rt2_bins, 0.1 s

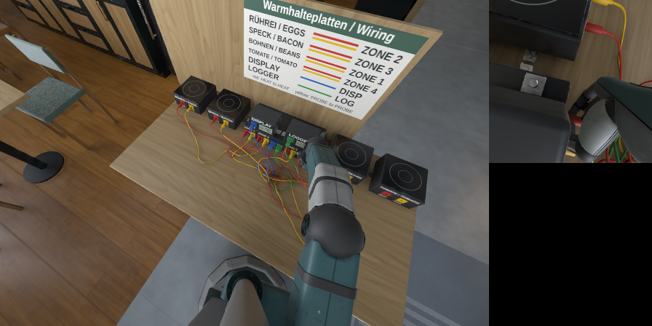R 27 717 828, -48 54 -69, 63 -35 -70, 1, tips 14 35 106, 19 57 107, 7 45 63. Base. Head 108 62. Camera -81 233 1579, -15 45 -88, 95 31 0

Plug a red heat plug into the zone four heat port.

0 128 129 128 128 128 128 255 128 128 128 128 128 128 128 128 128 128 128 128 128 128
